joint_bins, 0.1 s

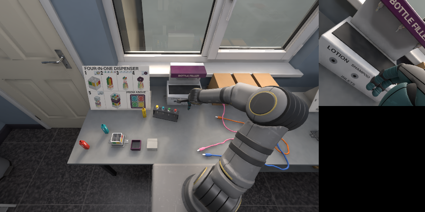R joints 45 36 49 117 -97 28 90, 522 -21 137, -1 0 -100, 97 -24 -1, 48, tips 13 9 104, 20 69 105, 5 70 105. Torso joints 587. Base. Head 0 52. Camera 15 160 772, 62 0 -79, 0 -100 0

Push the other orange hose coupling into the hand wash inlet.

128 128 128 128 128 128 128 153 128 128 128 128 128 128 128 128 128 128 128 146 128 128 128
